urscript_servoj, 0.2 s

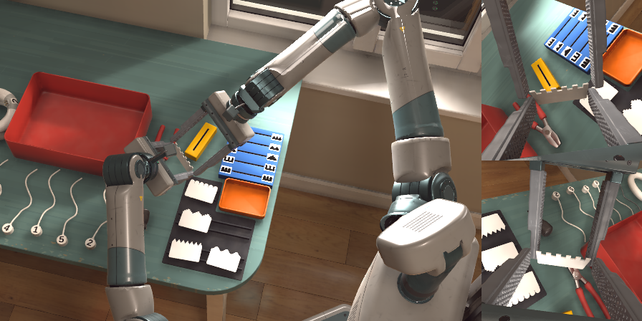R joints -45 124 40 126 -100 25 9, 610 -213 166, 52 49 -70, 82 -50 26, 88. L joints 78 4 -62 75 -86 79 -60, 627 -194 151, -14 -63 -76, -82 50 -27, 74. Torso joints 574. Camera 229 517 1561, 16 -47 -87, -93 -37 3
servoj([-0.7887, 2.1626, 0.6894, 2.1969, -1.7483, 0.4333, 0.1617]) # right
rq_move(80) # right
servoj([1.3663, 0.0732, -1.0816, 1.3139, -1.4949, 1.3841, -1.0453]) # left
rq_move(108) # left
set_torso([0.574])

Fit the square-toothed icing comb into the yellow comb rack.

servoj([-0.7921, 2.1638, 0.6903, 2.1962, -1.7514, 0.4316, 0.1650]) # right
rq_move(135) # right
rq_move(135) # left
